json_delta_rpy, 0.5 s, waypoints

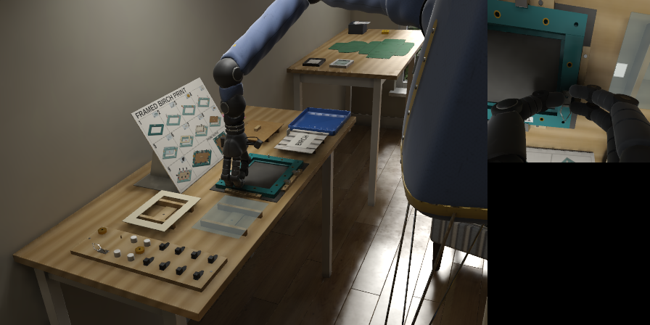R 653 -318 31, 0 1 -100, 14 99 1, 7, tips 0 -18 158, 15 10 160, -15 13 160. Base. Camera 228 1042 773, 26 -87 -43, -96 -26 -6

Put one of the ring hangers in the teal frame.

{"arm": {"position": {"x": -0.2, "y": -0.5, "z": -1.5}, "grip": 0.02, "thumb": {"thumb_x": 0.0, "thumb_y": 2.1, "thumb_z": -1.3}, "index": {"index_x": 0.0, "index_y": -2.0, "index_z": -1.0}, "middle": {"middle_x": 0.0, "middle_y": -1.1, "middle_z": -0.3}}, "base": {"forward": -0.1, "left": 0.3, "turn_left": 0.0}}
